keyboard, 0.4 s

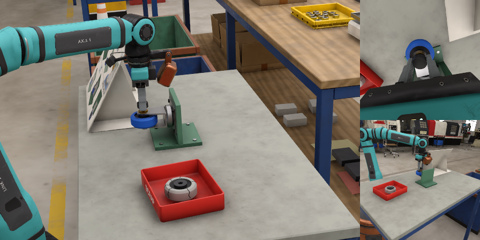R -147 642 1644, 0 100 0, -6 0 100, 31. Camera 763, -2 39 92, 100 6 0

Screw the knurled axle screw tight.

> e47 x30
